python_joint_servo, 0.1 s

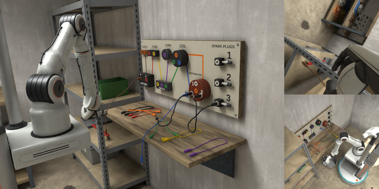R joints -42 41 131 130 62 78, 444 450 770, 78 47 -42, -61 73 -31, 17, tips 24 40 154, 24 94 156, 9 62 105, -14 57 93, -30 55 85. Torso joints 512. Base. Camera -118 -1049 1315, 49 83 -26, 85 -52 -7
arm.servo_j([-0.728, 0.715, 2.293, 2.262, 1.078, 1.368])
arm.gripper.move(0.017)
arm.move_thumb(0.024, 0.040, 0.154)
arm.move_index(0.024, 0.094, 0.156)
arm.move_middle(0.009, 0.062, 0.105)
arm.move_ring(-0.014, 0.057, 0.093)
arm.move_little(-0.030, 0.055, 0.085)
torso.move(0.512)
base.move(0.000, 0.000, 0.000)

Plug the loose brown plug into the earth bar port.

arm.servo_j([-0.727, 0.854, 2.245, 2.276, 1.257, 1.372])
arm.move_thumb(0.024, 0.039, 0.154)
arm.move_index(0.024, 0.095, 0.156)
arm.move_middle(0.009, 0.062, 0.106)
arm.move_little(-0.030, 0.056, 0.084)
